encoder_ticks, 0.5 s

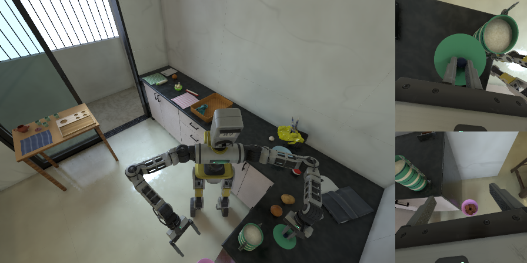R joints 87 69 -89 116 88 -39 0, 492 -174 238, 51 57 -65, 74 -67 0, 110. L joints 105 71 -96 101 103 -78 -22, 464 317 252, 22 -27 -94, -78 -63 0, 18. Torso joints 480. Base. Camera 665 -141 1217, -70 1 -72, 1 100 0
3038,2828,1040,3372,3054,1599,2048,110,3239,2859,956,3197,3225,1162,1803,18,480,0,0,2048

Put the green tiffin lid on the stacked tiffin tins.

3039,2827,1040,3372,3054,1598,2049,110,3212,2696,976,3240,3291,1175,1681,1,479,0,0,2048
